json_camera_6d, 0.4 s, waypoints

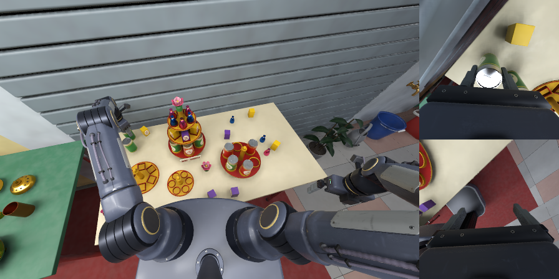R 439 209 551, 0 55 83, 95 27 -18, 110. L -505 -45 907, 0 56 83, 82 47 -31, 53. Base. Head 0 56. Camera 794, 0 -56 -83
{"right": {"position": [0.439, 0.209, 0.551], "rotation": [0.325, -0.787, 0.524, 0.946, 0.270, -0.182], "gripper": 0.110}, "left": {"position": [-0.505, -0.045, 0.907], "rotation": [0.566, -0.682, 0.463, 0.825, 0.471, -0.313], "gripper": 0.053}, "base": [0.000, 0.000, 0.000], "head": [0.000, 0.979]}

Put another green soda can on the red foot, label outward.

{"right": {"position": [0.439, 0.209, 0.551], "rotation": [0.325, -0.787, 0.524, 0.946, 0.270, -0.180], "gripper": 0.110}, "left": {"position": [-0.495, -0.086, 0.834], "rotation": [0.573, -0.684, 0.452, 0.820, 0.474, -0.321], "gripper": 0.047}, "base": [0.000, 0.000, -0.001], "head": [-0.001, 0.978]}
